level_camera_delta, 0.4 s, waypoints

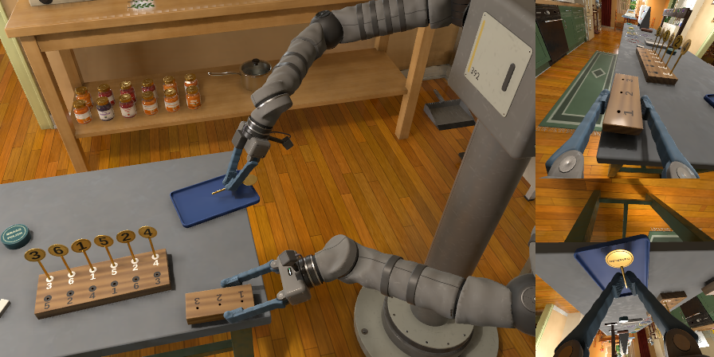R -111 826 841, -44 87 -22, 40 -3 -92, 3. L -91 840 512, -93 34 -15, -16 0 99, 59. Camera 1693, -1 69 72, 100 2 0

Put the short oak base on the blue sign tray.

R497451484479532462497 L497463526497507499490
